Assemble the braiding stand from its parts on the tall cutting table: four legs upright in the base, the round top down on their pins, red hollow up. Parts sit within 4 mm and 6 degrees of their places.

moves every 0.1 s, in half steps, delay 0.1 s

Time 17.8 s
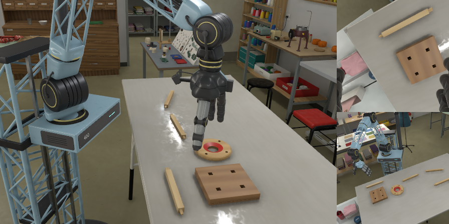C526 R524611455500600500532500595152t500408676i530590678m500590678r470590678e432498509

hold
R499502502500508500500t500503500i500497500m500497500r500497500
R497504503500520500500t500507500i500493500m500493500r500493500
R494510507501536498500t500510500i500490500m500490500r500490500
R491514510501550498500t500510499i500490499m500490499r500490499
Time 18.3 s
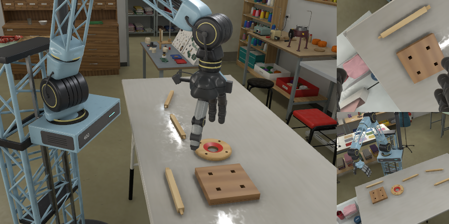C526 R524612455500600500541500591149t500413677i530584679m500584679r470584679e432498509

R488518513501562498500t500509499i500490499m500490499r500490499
R486518515501570498500t500507500i500490500m500490500r500490500
R486520515501574498500t500507500i500490500m500490500r500490500
R486522515501574498500t500507500i500489500m500489500r500489500
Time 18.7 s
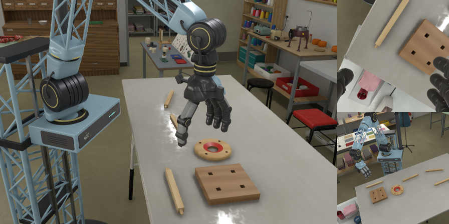C526 R521616458501600500578499563125t500423676i530571678m500571678r470571678e431497512

R485524517501574498500t500507500i500489500m500489500r500489500
R485524517502574499500t500508499i500489500m500489500r500489500
R485524517502576499500t500508499i500489500m500489500r500489500
R485526517502576501500t500509499i500489500m500489500r500489500
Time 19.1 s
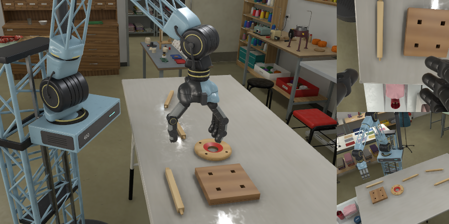C526 R518621462502600500599498513103t500432676i530558678m500558678r470558678e430496514

R485528517502574501500t500509500i500488500m500488500r500488500
R485528517502574499500t500510500i500488500m500488500r500488500
R486528515502576499500t500511500i500488500m500488500r500488500
R485530517504576499500t500510500i500490500m500490500r500490500
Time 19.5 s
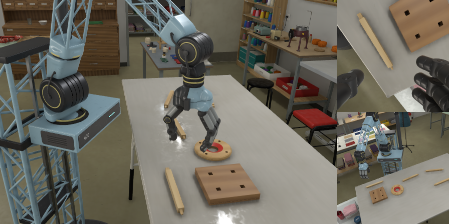C526 R515626465502600500591498459079t500442676i530544678m500544678r470544678e430496516

R487530517504576499500t500510500i500495500m500495500r500495500
R485532517504576501500t500511500i500496500m500496500r500497500
R486530515502574501500t500512500i500498500m500498500r500498500
R487532517502574501500t500502500
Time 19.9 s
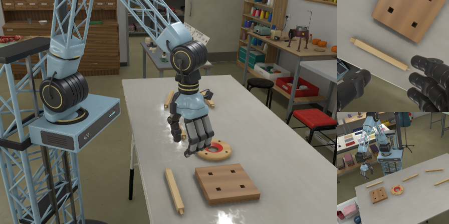C526 R513633468502600501555499417059t500454676i530536678m500536678r470537678e431496518

R487532517504576501500t500507499i500495499m500495499r500494499
R487536517504576501500t500502500i500499500m500499500r500499500
R488538513502576501500t500505500i500501500m500501500r500501500
R488538515502576501500t500505500i500499500m500499500r500499500
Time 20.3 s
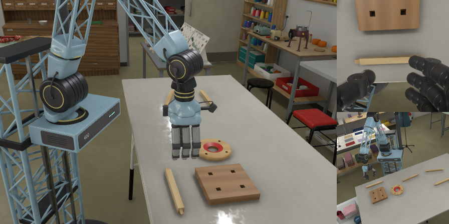C526 R510640472502600501503501400051t500460675i530534678m500534678r470534678e433497519

R488538515501578502500t500510498i500496499m500496499r500496499
R486540515501578502500t500501500i500501500m500501500r500501500
R488542513501576502500
R488544513501576502500
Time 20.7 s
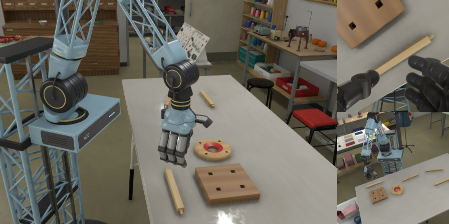C526 R507649475501600501449502414045t500465675i530533677m500533677r470533677e437498520

R488544515501578502500
R490544516499580502500
R488544513498572501500
R491542510498558501500
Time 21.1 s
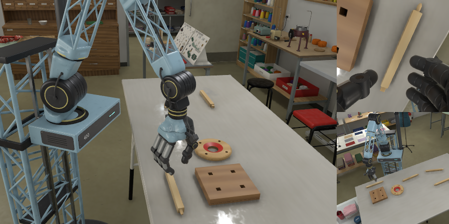C526 R505658478500600501410501456049t500463675i530535678m500535678r470535678e444500522

R492540506500540500500
R495532503500524500500
R498522501
R500508500498502499500
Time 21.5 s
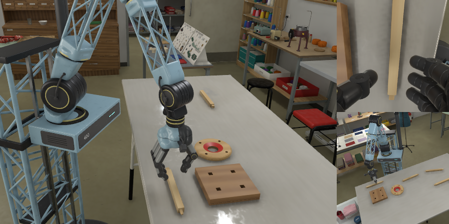C526 R504666479500600501402500480049t500463675i530535678m500535678r470535678e450503523

hold
R498500499500500500500
hold
R500506500t500503500i500497500m500497500r500497500
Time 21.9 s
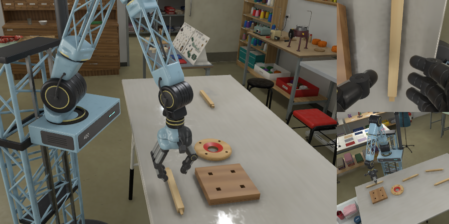C526 R503666479500600500402500481049t500463675i530535678m500535678r470535678e451503523

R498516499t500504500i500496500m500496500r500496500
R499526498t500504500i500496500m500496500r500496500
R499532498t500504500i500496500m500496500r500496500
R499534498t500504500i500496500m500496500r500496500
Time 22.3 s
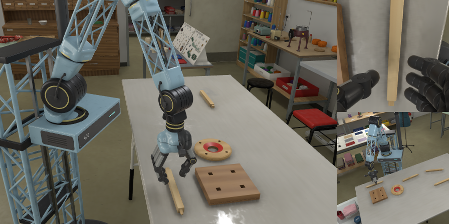C526 R503670479500600500402500481042t500466675i530531678m500531678r470531678e454504522

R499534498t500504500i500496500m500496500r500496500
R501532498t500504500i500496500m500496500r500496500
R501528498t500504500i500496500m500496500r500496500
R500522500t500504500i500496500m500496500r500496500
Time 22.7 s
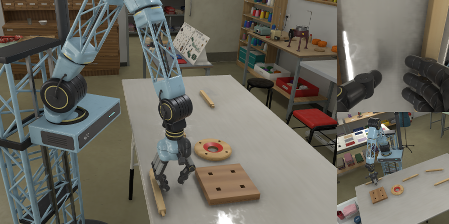C526 R503677479500600500402500481033t500471675i530527678m500527678r470527678e460508519

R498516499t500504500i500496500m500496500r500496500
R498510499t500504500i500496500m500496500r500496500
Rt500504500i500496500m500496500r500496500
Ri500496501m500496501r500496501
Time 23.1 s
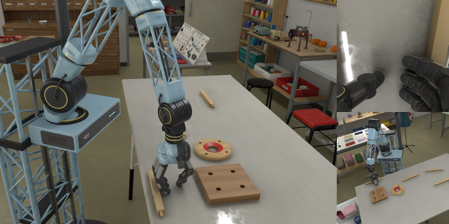C526 R503680479500600500402500481024t500475675i530522678m500522678r470522678e462509517

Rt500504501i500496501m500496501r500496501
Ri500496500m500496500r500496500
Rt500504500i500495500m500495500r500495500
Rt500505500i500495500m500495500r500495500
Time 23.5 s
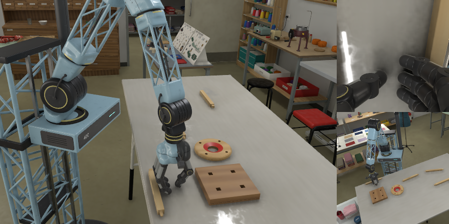C526 R503680479500600500402500481015t500479676i530518678m500518678r470518678e462509517

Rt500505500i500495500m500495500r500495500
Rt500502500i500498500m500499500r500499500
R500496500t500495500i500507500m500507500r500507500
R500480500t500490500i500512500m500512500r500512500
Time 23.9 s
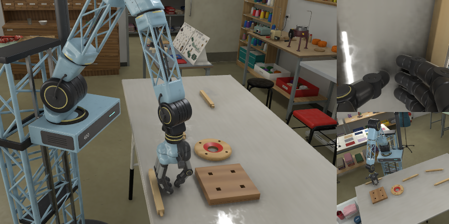C526 R503680479500600500402500481008t500483676i530513678m500513678r470514678e462509517

R493460496t500488500i500514500m500514500r500514500
R481444493501498498500t500488500i500512500m500512500r500512500
R461440490t500489500i500511500m500511500r500511500
R441444487501500498500t500491500i500509500m500508500r500508500
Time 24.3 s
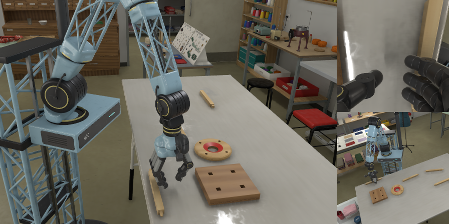C526 R501671478501600500402501480036t500470676i530528678m500529678r470529678e455505520

R437460488
R445480490499500504500
R464500495m500501500
R484514498
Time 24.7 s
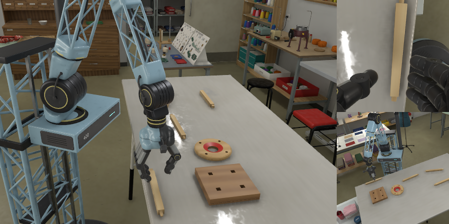C526 R489664475501600500402501480049t500463676i530536678m500535678r470535678e442499521

R494516498
hold
hold
hold
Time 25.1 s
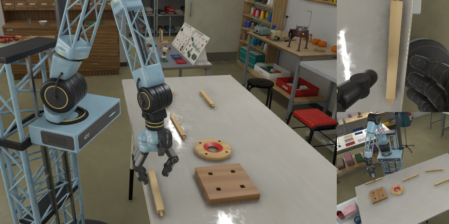C526 R487666475500600500402500480049t500463676i530536678m500535678r470535678e443500520

R500502500i500499500m500499500
R502510501500502500500t500504500i500496500m500496500r500496500
R501520502t500505500i500495500m500495500r500495500
R499530502t500505500i500495500m500495500r500495500
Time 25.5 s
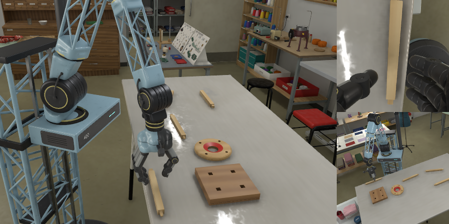C526 R487668475500600500402500481046t500464676i530534678m500533678r470533678e444500520

R499534502t500505500i500495500m500495500r500495500
R499534502t500505500i500495500m500495500r500495500
R499534504t500505500i500495500m500495500r500495500
R499530504t500505500i500495500m500495500r500495500
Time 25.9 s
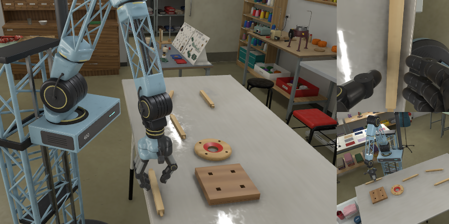C526 R487675476500600500402500481034t500470676i530528678m500527678r470527678e450503518

R499526502t500505500i500495500m500495500r500495500
R499520502t500505500i500495500m500495500r500495500
R499514502t500505500i500495500m500495500r500495500
R500508500t500505500i500495500m500495500r500495500
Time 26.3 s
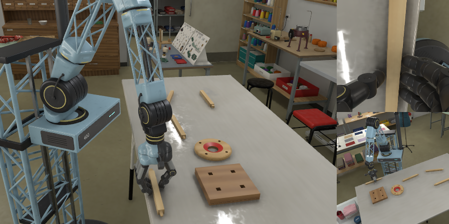C526 R487680476500600500402500481023t500476676i530522678m500521678r470521678e455506515

Rt500505500i500495500m500495500r500495500
Rt500501500i500499500m500499500r500499500
Rt500508497i500496498m500496498r500497498
Rt500516494i500493497m500492497r500493497
Rt500521491i500489496m500489496r500489496
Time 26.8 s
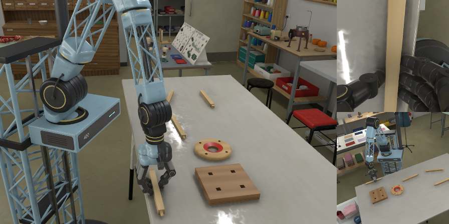C526 R488680476500600500402500481018t500477676i530519678m500519678r470519678e455506514

R498504499
hold
R500502500
R502490499500502500500
R509474498499504496500
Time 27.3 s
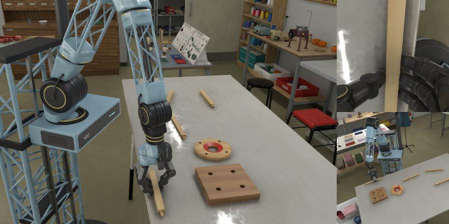C526 R488680476500600500402500481017t500479675i530518678m500518678r470518678e455506514

R526454496497510487500
R543442493493520478500
R568438487490530466500
R583442482485536461500
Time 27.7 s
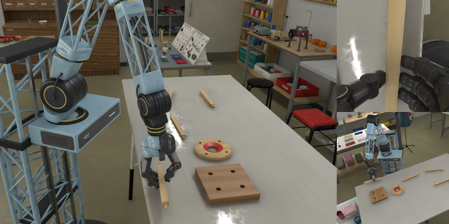C526 R495670475512599496401511491017t500479675i530518678m500518678r470518678e447502518

R588456480479538461500
R588468482477536463500
R582478486474532466500
R573482488473528470500
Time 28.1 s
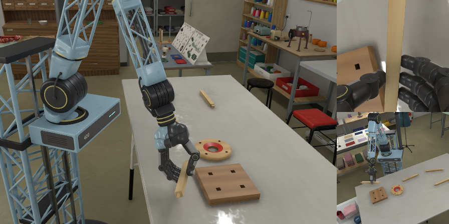C526 R513662470534591476408537513017t500479675i530518678m500518678r470518678e441499521

R566484494470524473500e544514536
R560482499467520477500e552518547
R555480502461516482500
R549480502456512486500
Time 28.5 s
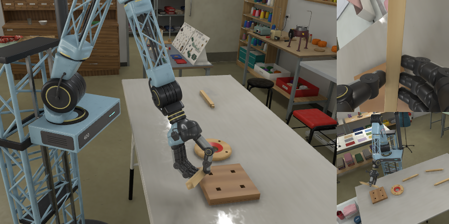C526 R527658468542577452418555517017t500479675i530518678m500518678r470518678e449502527

R541482502452506496500e569536553
R535482507445504504500e573542560
R532482512440502515500
R531480516438502525500
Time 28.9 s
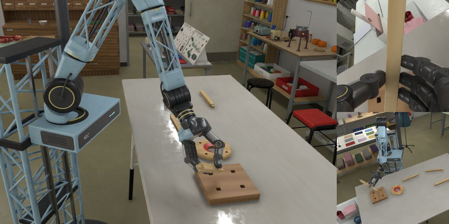C526 R535653468540555427419559500017t500479675i530518678m500518678r470518678e462508538

R526480517436504533500
R520482518437508537500
R516486517440510540500
R512488516444510539500
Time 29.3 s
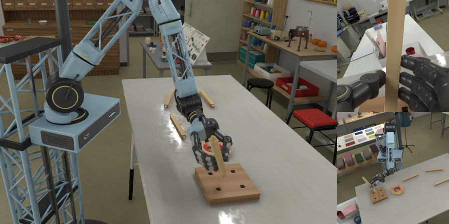C526 R539648471528528408407533482016t500479675i530518678m500518678r470518678e477521554

R509492513454510533500
R506498510464510528500
R503506503474510520500
R502512499484506512500
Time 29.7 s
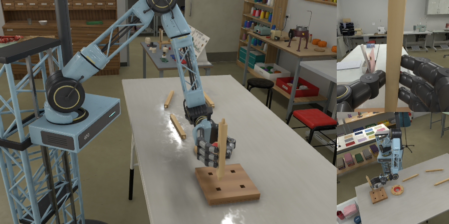C526 R541646473518505402402505483016t500479675i530518678m500518678r470518678e489535566

R503512497492502506500
R499508496
R499504498498500499500
hold
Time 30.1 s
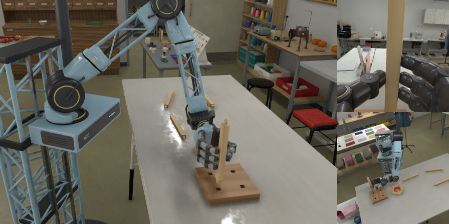C526 R541648473516500401401500484016t500479675i530518678m500518678r470518678e493541568

R500500500
hold
R500502500
R499512504
R498524506
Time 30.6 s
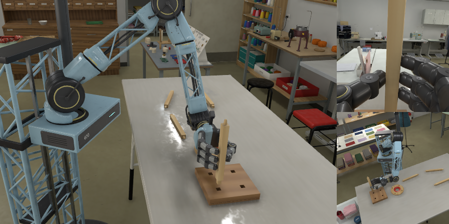C526 R541648473516500401401500484016t500479675i530518678m500518678r470518678e494542568

R500526500
R502520494
R503514490
R502510492
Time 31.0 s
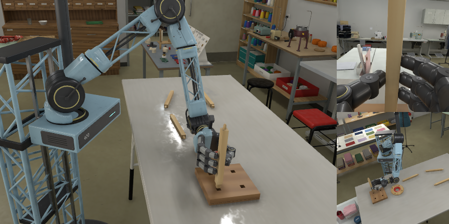C526 R541653473516500401401500484016t500479675i530518678m500518678r470518678e496546569

R502508494
R501506496
R498508499
R496510501
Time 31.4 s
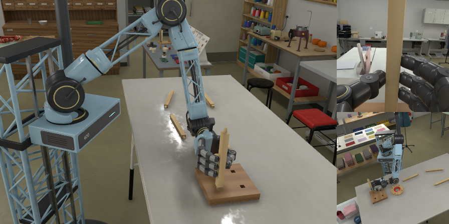C526 R542655472516500401401500484016t500479675i530518678m500518678r470518678e498547568

R496518501
R499522502
R500518500
hold
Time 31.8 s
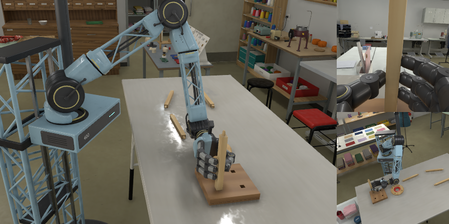C526 R541658472516500401401501484016t500479675i530519678m500518678r470518678e499550569

hold
hold
R500502500t500510496i500494498m500494498r500495498
R499500502t500499500i500500501m500499500r500499500
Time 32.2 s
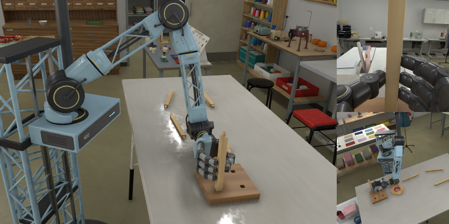C526 R541658472516500401401501484017t500479675i530518678m500518678r470518678e500551569

R498500506i500501500m500501500r500501500
R497500512
R495500526t500500499i500501500m500501500r500501500e493498519
R496500540501498502500i500502500m500501500r500501500
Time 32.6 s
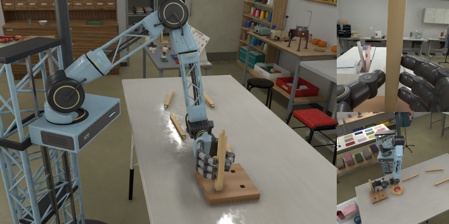C526 R541658474516500401401500484020t500476676i530520678m500520678r470520678e499550569

R506500564507490504500t500496500i500506500m500505500r500505500
R520502580516480508500t500491501i500509500m500509500r500509500
R539504597526468513500t500488501i500511500m500512500r500512500
R550506610532456519500t500489501i500511500m500511500r500511500
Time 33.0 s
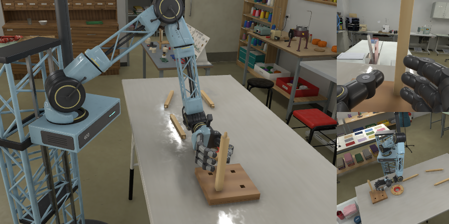C526 R544659488525509404403498474031t500472676i530527678m500526678r470526678e494545574

R552508617531450523500t500493500i500507500
R550508618531450525500m500504500r500504500
R549510620528448526500t500498500e439436480
R545508619526446527500
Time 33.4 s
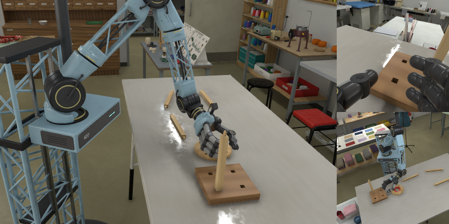C526 R556662513552534422418492443049t500463676i530535678m500535678r470535678e482531572

R541508620522446528500
R538508622517444529500
R535508621513442530500
R530506622508440531500
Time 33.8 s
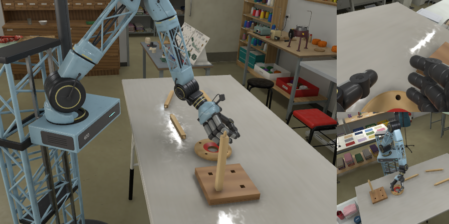C526 R565664539567555451448488415050t500463676i530535678m500535678r470535678e472521568

R526504623506438531500
R521506625503436530500
R517504624501434529500
R513502625499434527500
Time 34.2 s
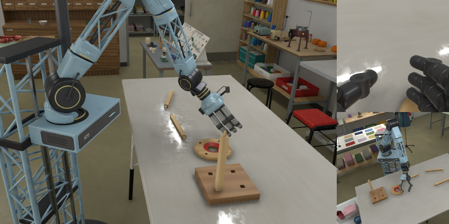C526 R570666565568571482492483402050t500463676i530535678m500535678r470535678e467516564

R509502622497434526500
R507502624498434524500
R502500627496434522500
R499498624496436522500
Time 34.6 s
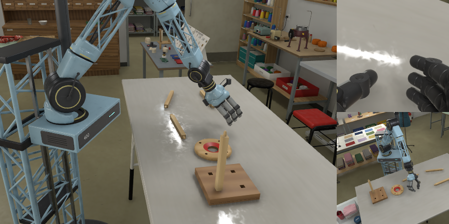C526 R571667592556582510540484410050t500463676i530535678m500535678r470535678e467516566

R494496625494436521500
R490494624494438521500e524524521
R487496623492440521500
R485492620491442518500
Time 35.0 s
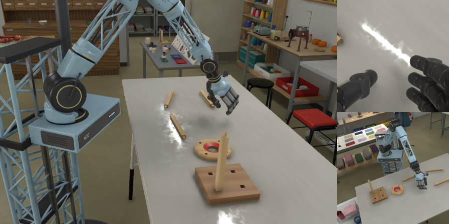C526 R569666619534590526577489437050t500463676i530535678m500535678r470535678e469520572

R479492621487444517500
R477492618483446516500
R476490616480448513500
R475490611477450510500
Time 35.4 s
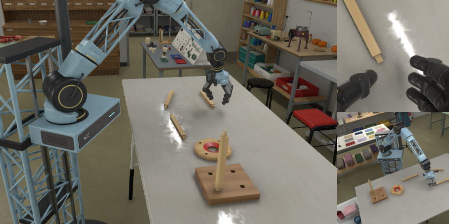C526 R565665644512596525596495474050t500463676i530535678m500535678r470535678e473528583

R474490607475452508500
R473494603474456506500
R475498587477464502500
R478504567479472501500
